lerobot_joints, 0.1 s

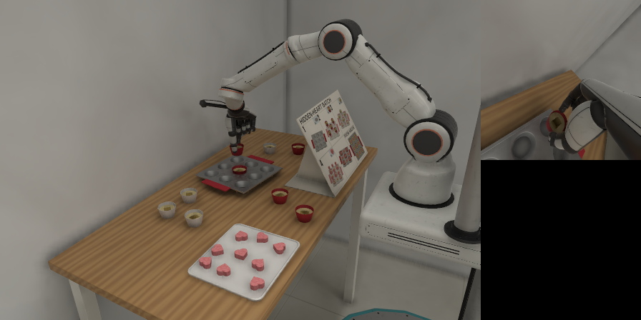R joints 2 42 80 -61 61 78, 764 -134 966, 0 0 -100, 35 -94 0, 33, tips 21 28 177, 21 103 178, 9 63 94, -14 59 84, -31 58 76. Torso joints 581. Base. Camera -13 1084 1558, 48 -77 -42, -86 -51 -4
{"j1.pos": 1.6, "j2.pos": 41.8, "j3.pos": 79.7, "j4.pos": -61.1, "j5.pos": 61.0, "j6.pos": 77.9, "grip.pos": 24, "thumb_x.pos": 21.2, "thumb_y.pos": 28.0, "thumb_z.pos": 176.8, "index_x.pos": 21.0, "index_y.pos": 102.5, "index_z.pos": 177.8, "middle_x.pos": 9.0, "middle_y.pos": 62.8, "middle_z.pos": 94.5, "ring_x.pos": -13.8, "ring_y.pos": 58.7, "ring_z.pos": 83.7, "little_x.pos": -30.6, "little_y.pos": 58.0, "little_z.pos": 76.0, "t1.pos": 580.7, "forward.pos": 0.0, "left.pos": 0.0, "turn_left.pos": 0.0}

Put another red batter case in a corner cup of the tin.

{"j1.pos": 1.7, "j2.pos": 43.6, "j3.pos": 79.9, "j4.pos": -61.6, "j5.pos": 59.3, "j6.pos": 80.1, "grip.pos": 14, "thumb_x.pos": 22.0, "thumb_y.pos": 33.6, "thumb_z.pos": 175.5, "index_x.pos": 21.5, "index_y.pos": 97.5, "index_z.pos": 177.1, "middle_x.pos": 9.0, "middle_y.pos": 62.8, "middle_z.pos": 94.4, "ring_x.pos": -13.9, "ring_y.pos": 58.9, "ring_z.pos": 83.4, "little_x.pos": -30.2, "little_y.pos": 58.0, "little_z.pos": 76.0, "t1.pos": 580.7, "forward.pos": 0.0, "left.pos": 0.0, "turn_left.pos": 0.0}
